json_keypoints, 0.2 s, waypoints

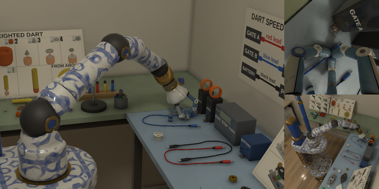R 720 237 8, 52 -17 -83, 11 -96 27, 5, tips 0 -11 132, 7 4 130, -9 6 132. Base. Camera -169 -1089 722, 42 83 -37, 90 -44 3
{"arm": {"points": [657.6, 257.4, 108.1, 719.0, 248.7, 4.7, 721.8, 224.8, 11.3], "thumb": [0.0, -11.3, 132.4], "index": [7.4, 4.2, 130.4], "middle": [-9.5, 6.4, 131.9]}, "base": [0.0, 0.0, 0.000]}

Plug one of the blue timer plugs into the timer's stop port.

{"arm": {"points": [658.1, 256.6, 119.8, 719.8, 245.6, 17.0, 722.1, 226.4, 22.3], "thumb": [0.0, -6.3, 128.4], "index": [4.4, 2.2, 129.4], "middle": [-3.5, 1.4, 126.8]}}
